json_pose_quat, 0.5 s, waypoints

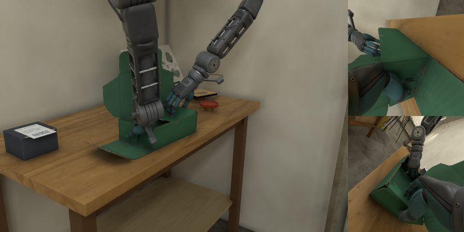R 0 -109 70, 35 -1 -94, 10 99 2, 42, tips 15 19 125, 21 78 126, 4 74 125, -12 75 122. L 44 106 29, 80 7 -59, -2 100 9, 0, tips 15 -35 123, 20 -47 124, 4 -46 122, -12 -45 120. Base. Camera -665 870 419, 55 -78 -30, -82 -57 1
{"right": {"position": [0.000, -0.109, 0.070], "rotation": [0.180, 0.051, 0.982, 0.003], "gripper": 0.042, "thumb": [0.015, 0.019, 0.125], "index": [0.021, 0.078, 0.126], "middle": [0.004, 0.074, 0.125], "ring": [-0.012, 0.075, 0.122]}, "left": {"position": [0.044, 0.106, 0.029], "rotation": [0.450, 0.011, 0.892, 0.045], "gripper": 0.000, "thumb": [0.015, -0.035, 0.123], "index": [0.020, -0.047, 0.124], "middle": [0.004, -0.046, 0.122], "ring": [-0.012, -0.045, 0.120]}, "base": [0.000, 0.000, 0.000]}

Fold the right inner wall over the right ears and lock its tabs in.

{"right": {"position": [0.000, -0.110, 0.069], "rotation": [0.187, 0.050, 0.981, -0.006], "gripper": 0.038, "thumb": [0.015, 0.021, 0.125], "index": [0.021, 0.074, 0.126], "middle": [0.004, 0.072, 0.125], "ring": [-0.012, 0.073, 0.122]}, "left": {"position": [0.044, 0.107, 0.026], "rotation": [0.458, 0.012, 0.888, 0.045], "thumb": [0.017, -0.066, 0.108], "index": [0.018, -0.026, 0.112], "middle": [0.005, -0.038, 0.116], "ring": [-0.012, -0.042, 0.118]}, "base": [0.000, 0.000, 0.001]}
